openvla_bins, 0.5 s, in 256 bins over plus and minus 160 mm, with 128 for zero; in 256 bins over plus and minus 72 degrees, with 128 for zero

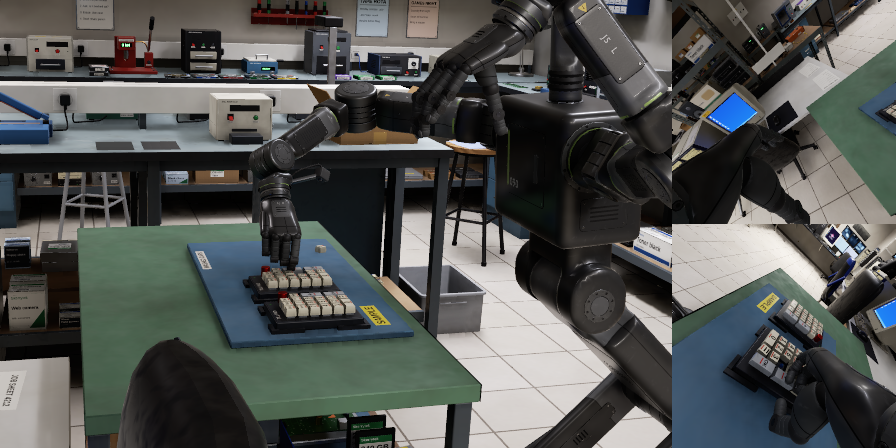R -97 89 1835, -6 95 30, 26 30 -92, 12, tips 18 26 106, 18 63 103, 7 43 74, -10 40 66, -22 39 59. L 163 -128 1229, -4 97 25, 96 -3 27, 96, tips 15 12 123, 21 -106 124, 4 -106 125, -13 -107 122, -28 -104 102. Base. Camera 589, 4 -97 -25

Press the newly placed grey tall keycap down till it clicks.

135 101 148 127 121 126 12 128 135 126 130 120 124 129 128 126 128 128 126 129 128 126 125 129 128 128 128 128 255 128 128 128 128 128 128 128 128 128 128 128 128 128 128 128 128 128 128
